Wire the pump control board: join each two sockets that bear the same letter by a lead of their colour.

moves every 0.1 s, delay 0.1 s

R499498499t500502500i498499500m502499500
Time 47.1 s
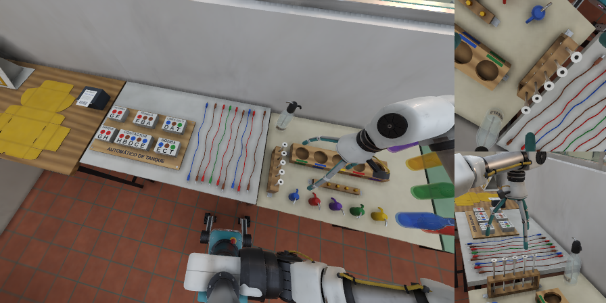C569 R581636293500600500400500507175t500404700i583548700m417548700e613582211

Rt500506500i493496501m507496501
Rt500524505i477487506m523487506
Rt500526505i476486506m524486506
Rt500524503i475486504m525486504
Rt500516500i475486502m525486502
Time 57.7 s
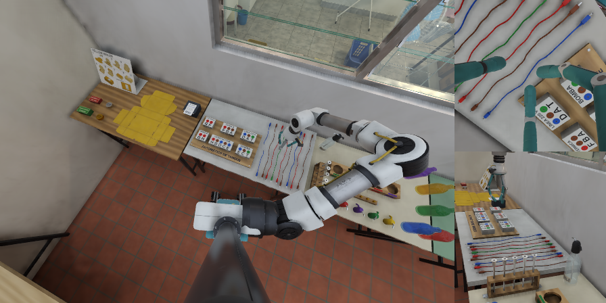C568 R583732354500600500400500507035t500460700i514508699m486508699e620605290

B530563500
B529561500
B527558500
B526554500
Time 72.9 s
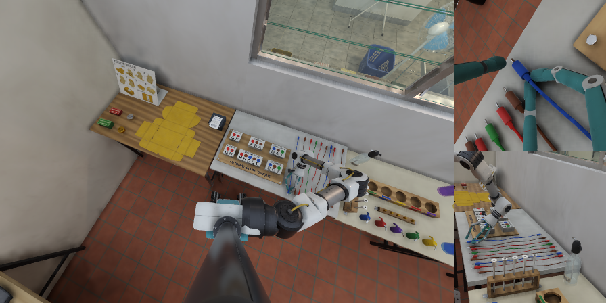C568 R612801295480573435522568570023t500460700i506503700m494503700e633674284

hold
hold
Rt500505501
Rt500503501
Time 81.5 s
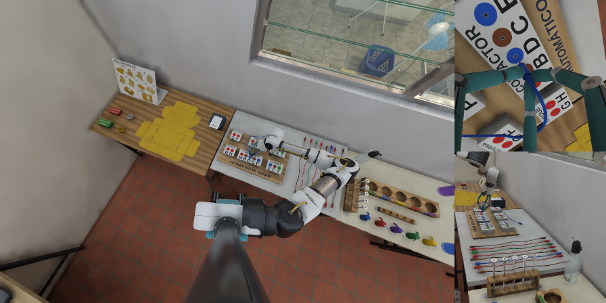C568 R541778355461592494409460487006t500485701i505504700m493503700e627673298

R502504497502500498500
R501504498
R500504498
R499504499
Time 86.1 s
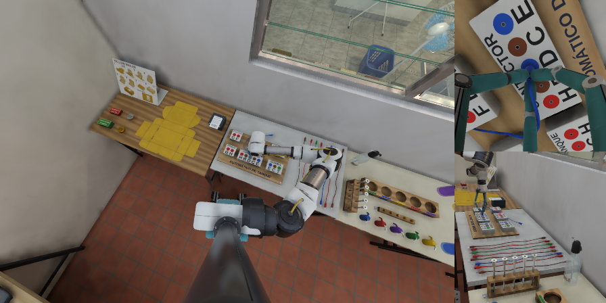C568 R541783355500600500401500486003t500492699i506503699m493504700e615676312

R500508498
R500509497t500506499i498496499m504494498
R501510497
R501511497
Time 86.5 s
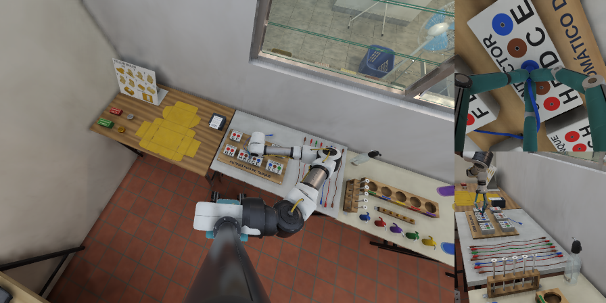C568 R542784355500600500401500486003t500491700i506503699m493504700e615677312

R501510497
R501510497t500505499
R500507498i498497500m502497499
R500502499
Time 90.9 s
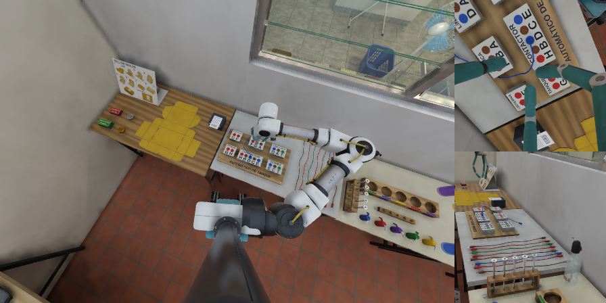C568 R541718355500600500401500486034t500460700i513507700m487508699e621644310

R499510499e502529499
R499519499e502545500
R499527499e502552499
R499530499e501554499
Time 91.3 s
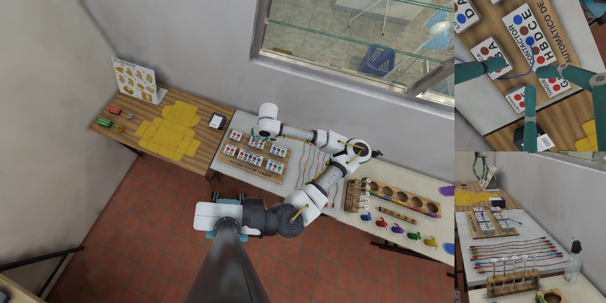C568 R542719355500600500401500486034t500460700i513507700m487508699e621648310

R499529499e501549499
R498527499e501547499
R498527499e501545499
R498527498e500545499
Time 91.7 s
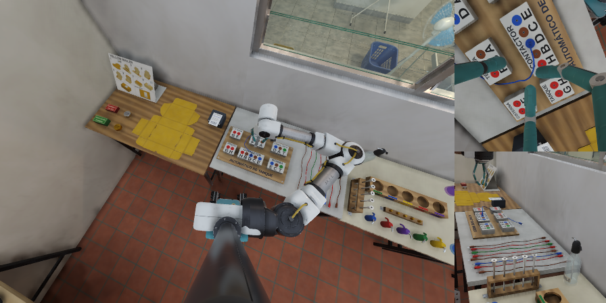C568 R541720354500600500401500486034t500460700i513507700m487508699e621655310

R499525499e500541499
R499524499e500540499
R499523499e500541499
R499520499e500540500
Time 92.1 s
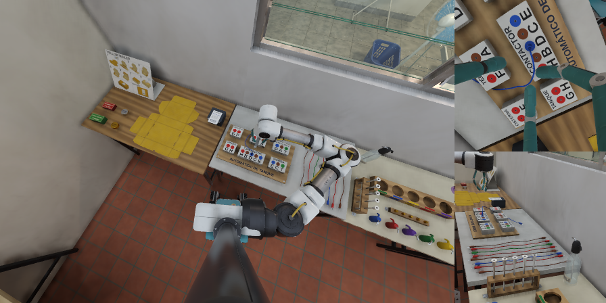C568 R541720353500600500401500486034t500460700i513507700m487508699e620660309

R499513499e499535500
Re499523500
hold
hold
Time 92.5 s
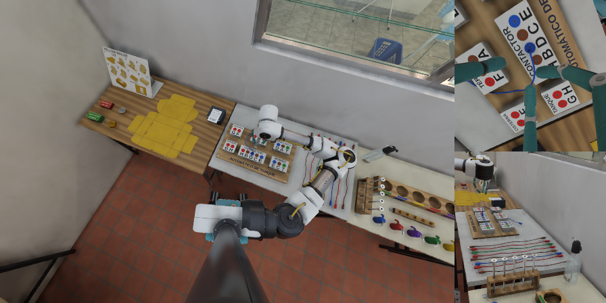C568 R541718352500600500401500486034t500460700i513507700m487508699e619664309

hold
R500499500
R506499508
R514499518
R524499530500501499500
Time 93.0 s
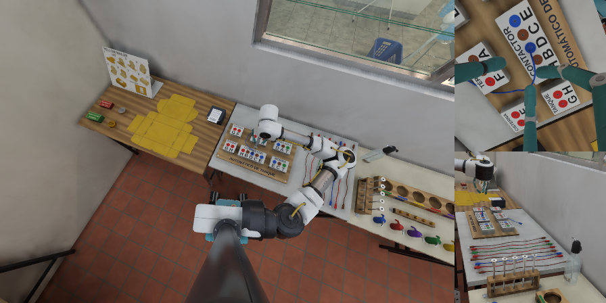C568 R542718352500600500401500486034t500460700i513507700m487508699e620665309

R532499539
R538499546
R541499550501501499500
R543500552501502499500
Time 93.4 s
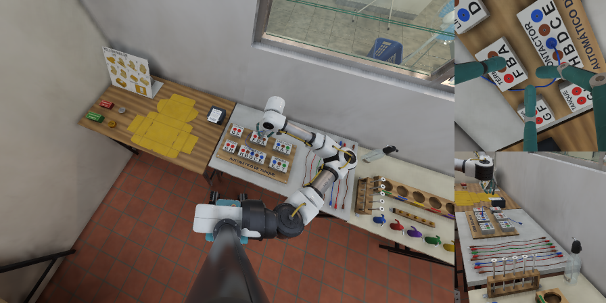C568 R551718364500600500401500486034t500460700i513507700m487508699e620665308

R543502552501502498500
R542507551
R541514550501501498500
R539523548e489504511
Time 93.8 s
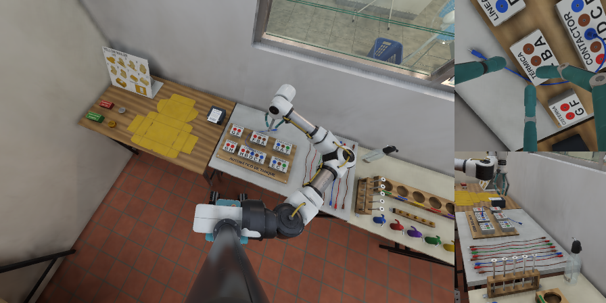C568 R566720382501600500401501488034t500460700i513507700m487508699e618665310

R537532544501501498500
R531542538
R526550531501502498500
R519558523
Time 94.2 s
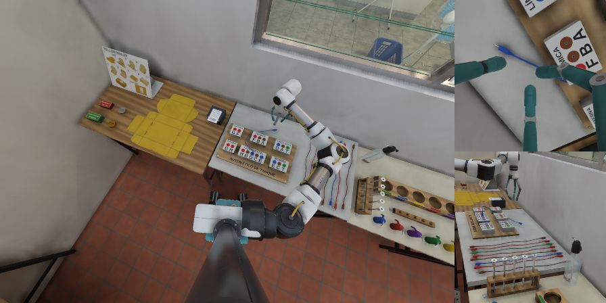C568 R578729397502600499401502489034t500460700i513507700m487508699e614667314

R513562516
R507564509502501499500
R504561505502501499500
R501553501
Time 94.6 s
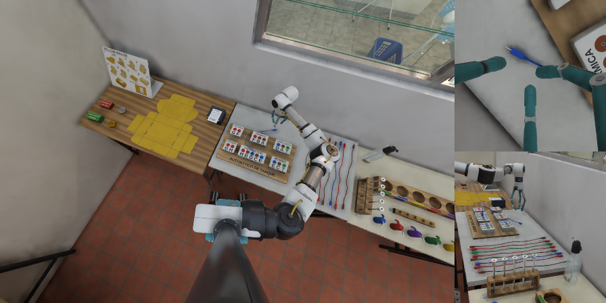C569 R584750404503600499400503491034t500460700i513507700m487508699e609675316

R500543499e492517502
R499527499
hold
hold
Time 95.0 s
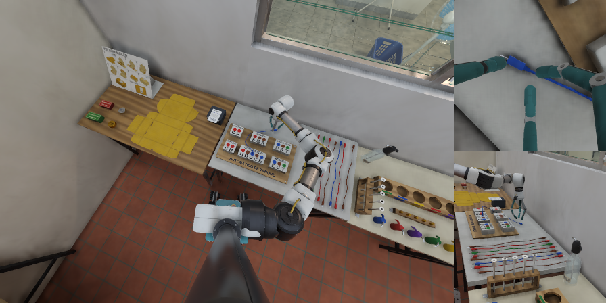C569 R584765404504600500400504491034t500460700i513507700m487508699e607681316

hold
hold
R501503500
R504509501
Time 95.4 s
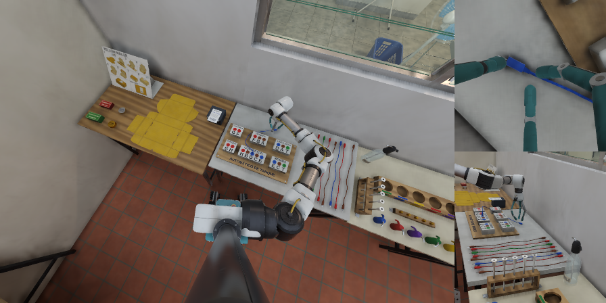C569 R584767405504600501400504491034t500460700i513507700m487508699e607681316

R505514502500499500500
R504515502
R502513501500499499500
R501510500
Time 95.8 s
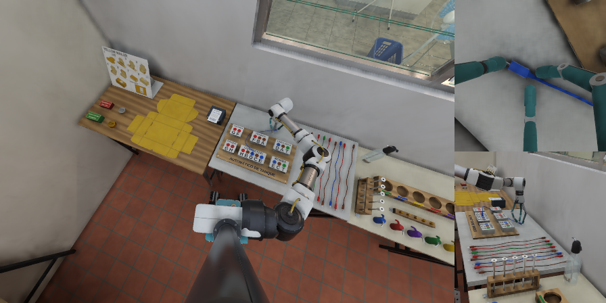C569 R586772405504600500401504491034t500460700i513507700m487508699e605683316

hold
R499502499500500500500
hold
Rt500500499
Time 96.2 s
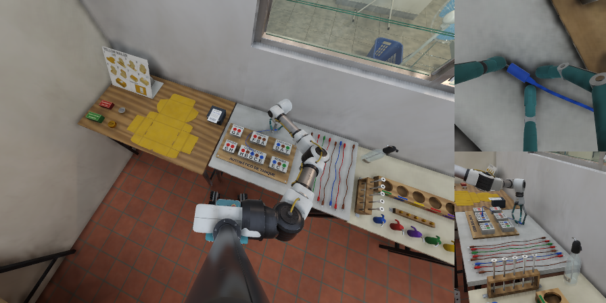C569 R586774406504600500401504490034t500460700i513507700m487508699e604684317

hold
hold
Rt500501500
Rt500501501
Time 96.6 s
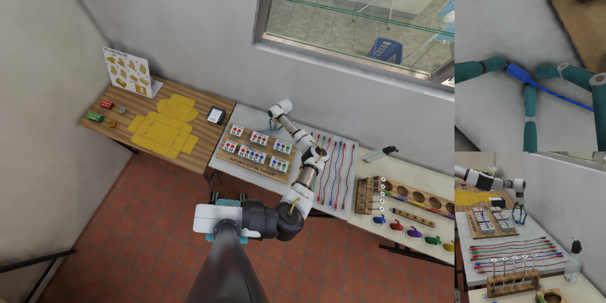C569 R586774406504600500401504490034t500460699i513507700m487508699e604684317

hold
R499499499t500502501
hold
hold
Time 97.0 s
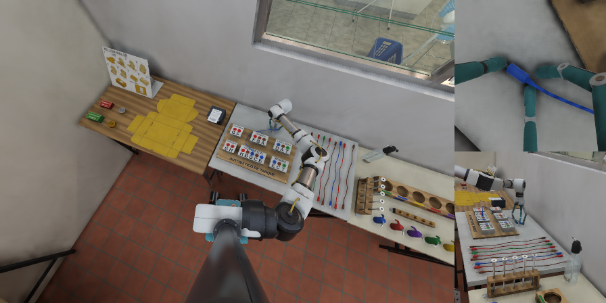C569 R586774406504600500401504490033t500461700i513507700m487508699e604684317

Rt500500499
Rt500499499
Rt500498499
Rt500498500i501501500
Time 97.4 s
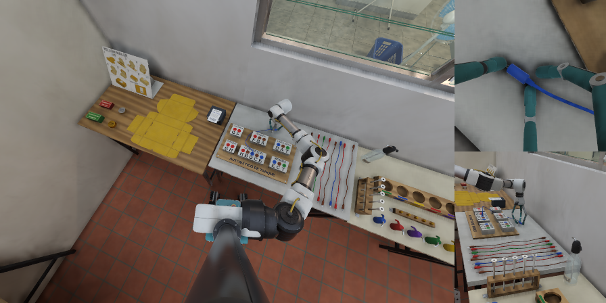C569 R586774406504600500401504490034t500460699i513507700m487508699e604684317

Rt500498500i502502500
Rt500499501
Rt500500501i497499501m503498501
Rt500502501i497499501
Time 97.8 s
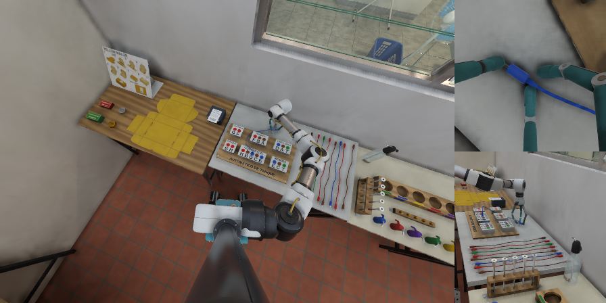C569 R586774406504600500401504490036t500458700i514508699m487508699e604684317

Rt500504501i497498501
Rt500505500i497498501m503498501
Rt500504499i497498501m503498501
Rt500499499i496497500m504498500
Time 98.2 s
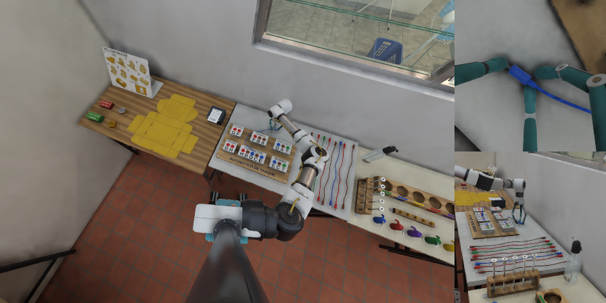C568 R586774406504600500401504490028t500462700i511506701m490505701e604684317

Rt500498498i495496498m507497498
Rt500496499i493495497m507496497
hold
Rt500499501i499501500m499500500
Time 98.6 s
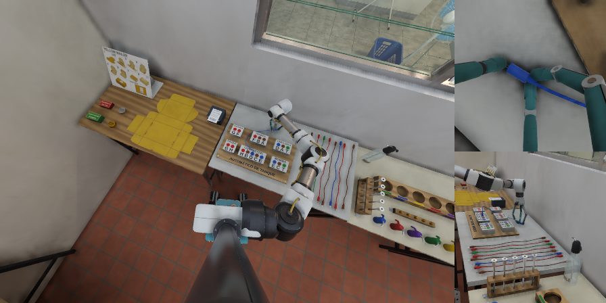C569 R586774406504600500401504490022t500460698i506502699m495502699e604684317

hold
Rt500501501
Rt500501501
Rt500502501
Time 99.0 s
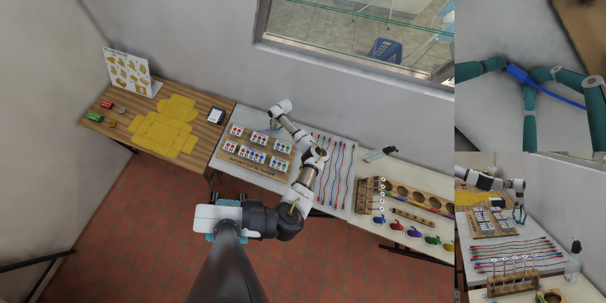C568 R586774406504600500401504490023t500460700i506503700m494503700e604684317

Rt500502500
R499498499500500496500
R499498499501500490500t500501499
R499498499502500483500t500499499
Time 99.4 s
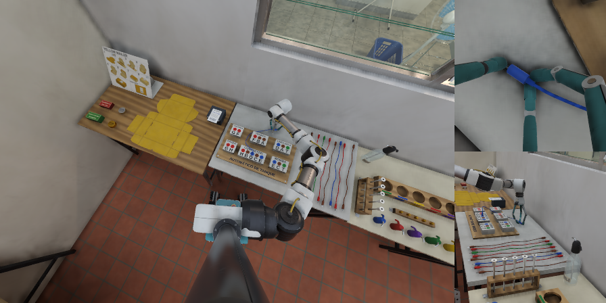C568 R586774406506600500401506490022t500461700i506503700m494503700e604684317

R500498499502500479500m501500499
R500498499502500478500i500499499
R500498499502500478500
R499497500502500482500i500498499
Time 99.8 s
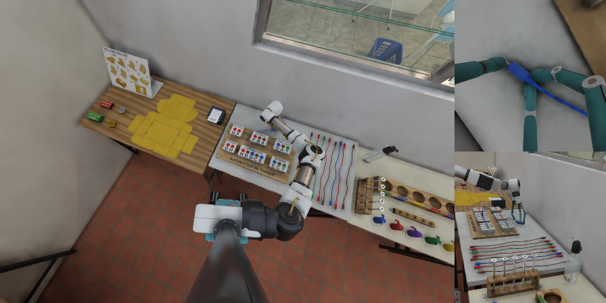C569 R588774406528596502404528491022t500460699i506503699m495503699e601685319

R499497500502500488500i500499500
R499497499501500494500i500500501
Rm500500501
hold
